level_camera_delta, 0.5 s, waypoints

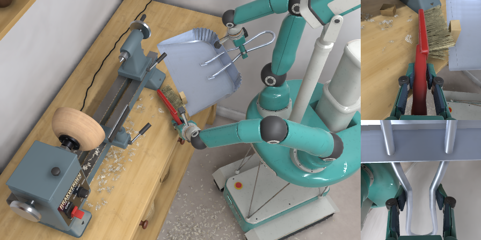R 270 1371 1340, 31 94 13, -37 -1 93, 53. L -21 1421 978, -36 57 74, 89 -2 45, 21. Camera 1440, -1 82 57, 100 1 0

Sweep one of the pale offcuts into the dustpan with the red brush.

R500500500500500500491 L531492551496520509479
